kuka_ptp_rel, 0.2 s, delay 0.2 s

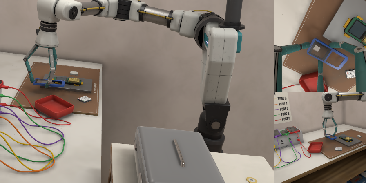R joints 99 21 -89 88 90 -91 -122, 668 -23 52, 3 0 -100, -99 -15 -3, 57, tips 0 -38 198, 30 17 199, -28 17 199. Torso joints 256. Base. Camera 305 1325 597, 0 -93 -36, -99 -6 15

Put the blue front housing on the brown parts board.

PTP_REL {A1 -0.59, A2 -0.09, A3 -0.16, A4 -0.03, A5 -0.54, A6 0.39, A7 0.09}
GRIP(42.3)
SET_index({index_x -0.8, index_y 1.2, index_z 0.0})
